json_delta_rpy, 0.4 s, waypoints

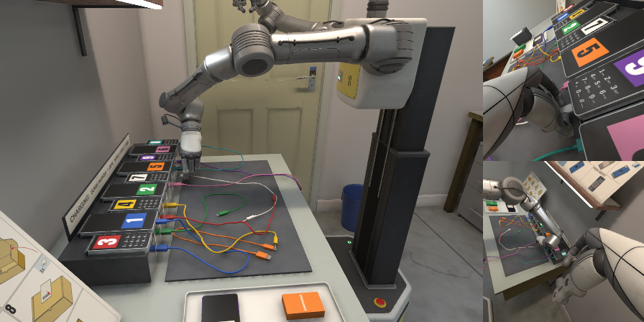R 478 -170 519, -13 12 -98, 72 69 0, 12, tips 16 31 122, 18 71 124, 7 47 80, -11 44 71. L 685 223 25, 8 5 -100, 21 -98 -3, 2, tips 18 -38 122, 20 -64 123, 7 -49 67, -11 -46 60. Base. Camera 516 1117 487, -1 -91 -41, -100 1 0

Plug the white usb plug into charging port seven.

{"right": {"grip": 0.11, "thumb": {"thumb_x": 0.1, "thumb_y": -0.7, "thumb_z": 0.0}, "index": {"index_x": 0.0, "index_y": -0.1, "index_z": -0.1}, "middle": {"middle_x": 0.0, "middle_y": -0.3, "middle_z": -0.4}, "ring": {"ring_x": 0.0, "ring_y": 0.2, "ring_z": -0.2}}, "left": {"position": {"x": 7.5, "y": 1.2, "z": -0.8}, "rotation": {"roll": 0.4, "pitch": -0.6, "yaw": -0.3}, "grip": 0.00, "thumb": {"thumb_x": 3.0, "thumb_y": -22.9, "thumb_z": -10.1}, "index": {"index_x": 2.7, "index_y": 22.1, "index_z": -13.0}, "middle": {"middle_x": 0.0, "middle_y": 0.3, "middle_z": 0.3}, "ring": {"ring_x": 0.0, "ring_y": 0.5, "ring_z": 0.2}}, "base": {"forward": 0.1, "left": 0.0, "turn_left": 0.0}}
